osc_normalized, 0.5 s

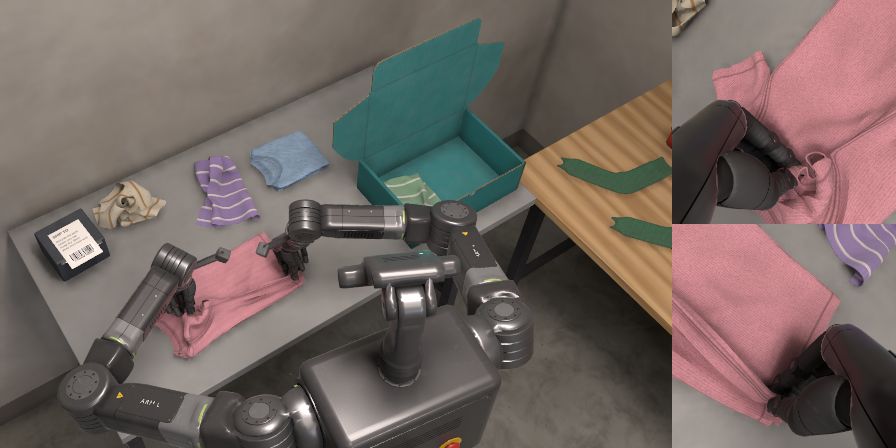R 481 -13 25, -35 -7 -93, 91 19 -35, 0, tips 15 41 124, 22 50 126, 4 48 126, -12 47 121, -28 49 109. L 482 229 32, -35 1 -94, -94 3 35, 0, tips 14 -43 124, 22 -51 126, 4 -50 127, -13 -47 122, -28 -49 109. Base. Camera -451 368 1560, 53 -28 -80, -42 -91 3

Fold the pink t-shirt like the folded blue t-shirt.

[0.020, 0.006, 0.001, 0.000, 0.005, 0.001, 0.99, -0.019, -0.083, 0.067, 0.007, 0.071, 0.042, -0.006, 0.060, 0.019, -0.003, 0.035, 0.007, -0.006, 0.028, 0.006, 0.008, 0.004, -0.005, 0.000, 0.000, 0.000, 1.00, -0.019, 0.084, 0.075, 0.007, -0.069, 0.045, -0.002, -0.054, 0.022, 0.000, -0.029, 0.000, -0.007, -0.028, 0.003, 0.000, 0.000, 0.000]
